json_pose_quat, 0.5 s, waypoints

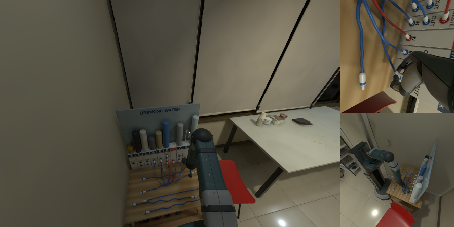R 603 -132 854, 26 -62 -74, 75 61 -25, 1, tips 18 34 106, 18 57 108, 6 44 65. Camera 28 156 1775, 83 -16 -54, -19 -98 0
{"arm": {"position": [0.603, -0.132, 0.854], "rotation": [0.257, 0.363, 0.859, -0.252], "gripper": 0.001, "thumb": [0.018, 0.034, 0.106], "index": [0.018, 0.057, 0.108], "middle": [0.006, 0.044, 0.065]}}

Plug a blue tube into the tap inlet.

{"arm": {"position": [0.612, -0.117, 0.867], "rotation": [0.212, 0.025, 0.912, -0.350], "gripper": 0.000, "thumb": [0.020, 0.051, 0.096], "index": [0.022, 0.041, 0.097], "middle": [0.006, 0.045, 0.063]}}
